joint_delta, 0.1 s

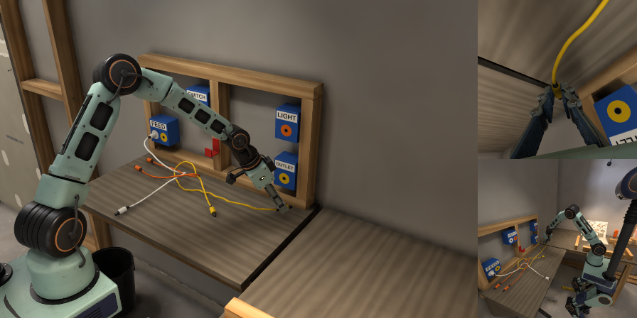R joints -15 37 -32 101 18 19 10, 641 -157 73, 42 -28 -87, 54 84 -1, 16. Torso joints 298. Camera -233 -777 776, 66 60 -45, 66 -75 -1

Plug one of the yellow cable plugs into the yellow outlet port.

R573449584515489502390484
